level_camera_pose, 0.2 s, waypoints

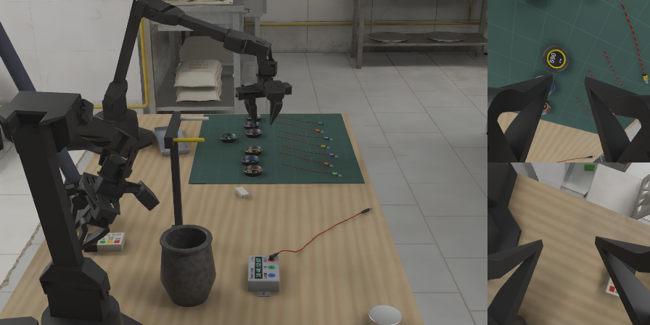R -323 624 1054, -47 87 -16, -40 -5 92, 66. L 46 626 1665, 0 100 1, 96 0 29, 40. Camera 720, -1 41 91, 100 1 0
R419656514453587484460495592066 L511656666500600501596500529040

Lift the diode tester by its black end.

R418659520451586485468498595066 L508658674500600502599500516040
